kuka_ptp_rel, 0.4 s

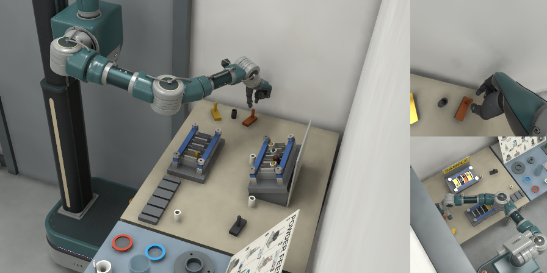R joints 80 2 -86 62 87 -53 -13, 595 217 88, 0 0 -100, 34 94 0, 11, tips 15 28 125, 15 65 126, 6 43 74, -10 40 66, -21 39 59. Torso joints 632. Base. Camera 909 -1338 1170, -24 74 -63, 94 34 5

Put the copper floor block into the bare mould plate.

PTP_REL {A1 -0.87, A2 -0.70, A3 0.31, A4 -1.33, A5 0.34, A6 0.19, A7 -1.58}
GRIP(11.5)
